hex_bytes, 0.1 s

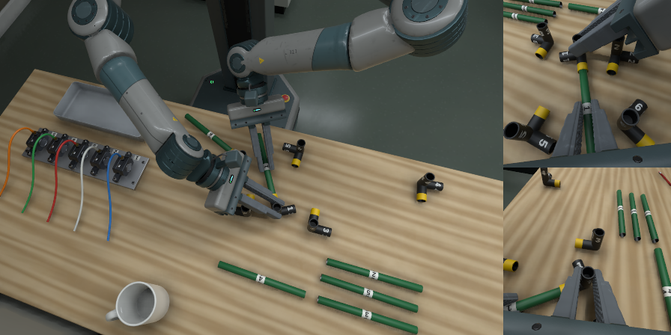R 10 696 201, 69 69 -21, -29 -1 -96, 20. L -12 718 321, 12 77 -62, -98 0 -20, 15. Camera 737, -6 91 40, 100 7 0

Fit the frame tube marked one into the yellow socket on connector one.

8007FF800800800800FEA8018008008057EA7EBFFF
